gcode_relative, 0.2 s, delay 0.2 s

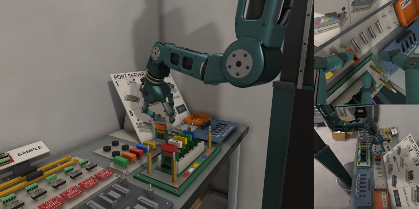R 124 -389 117, -43 -26 -86, -82 50 26, 56, tips 0 -36 153, 31 18 152, -32 18 152. Base. Camera 415 270 320, -35 -91 -22, -93 37 -3

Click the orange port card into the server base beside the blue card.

G91 G1 X0.1 Y-1.2 Z-0.1 A0.0 B0.0 C0.0 S55.6
